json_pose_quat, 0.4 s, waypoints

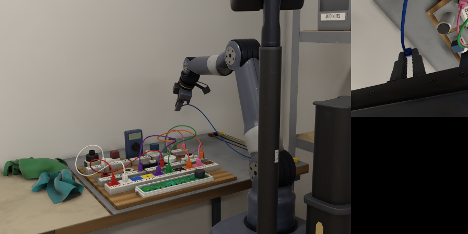R 667 -102 208, 59 -7 -81, -69 49 -54, 13. Base. Camera -724 911 547, 79 -57 -22, -59 -81 -3
{"arm": {"position": [0.667, -0.102, 0.208], "rotation": [0.251, -0.472, 0.825, -0.185], "gripper": 0.013}, "base": [0.000, 0.000, 0.000]}

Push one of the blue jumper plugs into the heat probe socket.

{"arm": {"position": [0.613, 0.013, 0.218], "rotation": [0.133, -0.647, 0.716, -0.227], "gripper": 0.000}}
